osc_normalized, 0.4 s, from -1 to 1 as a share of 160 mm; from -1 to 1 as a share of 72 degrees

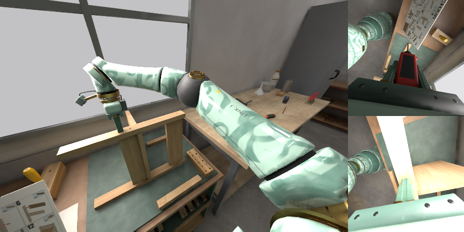R 549 -49 371, -9 -1 -100, 100 -1 -9, 0. L 449 280 527, 6 -27 -96, 98 20 0, 42. Base. Head -31 32. Camera 131 -46 657, 73 -44 -53, -51 -86 0

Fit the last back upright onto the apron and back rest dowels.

[-0.009, -0.003, -0.059, 0.000, 0.000, 0.000, 1.00, -0.002, 0.001, 0.000, 0.000, 0.000, 0.000, 0.42, 0.000, 0.000, 0.000, 0.000, 0.000]
